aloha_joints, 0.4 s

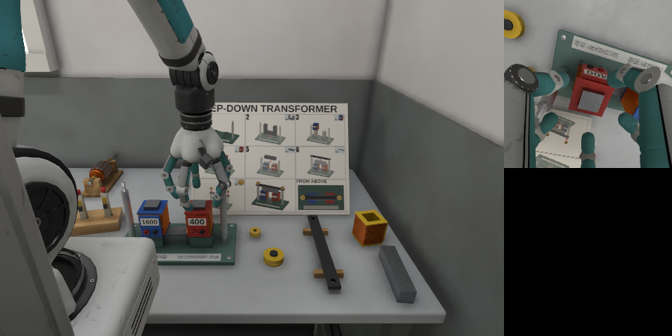R joints 20 8 131 2 40 -75, 420 -126 139, 1 2 -100, 60 80 2, 79, tips 0 -47 146, 45 -14 147, 28 38 146, -28 38 147, -45 -14 147. Torso joints 665. Base. Camera -178 -231 486, 90 -1 -43, 0 -100 1
[0.352, 0.146, 2.294, 0.032, 0.700, -1.303, 0.50, 0.000, -0.047, 0.146, 0.045, -0.014, 0.147, 0.028, 0.038, 0.146, -0.028, 0.038, 0.147, -0.045, -0.014, 0.147, 0.665, 0.000, 0.000, 0.000]

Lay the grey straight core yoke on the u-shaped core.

[0.389, -0.059, 2.347, 0.028, 0.715, -1.337, 0.50, 0.000, -0.048, 0.146, 0.046, -0.014, 0.147, 0.028, 0.039, 0.146, -0.028, 0.038, 0.147, -0.046, -0.014, 0.147, 0.665, 0.000, 0.000, 0.000]
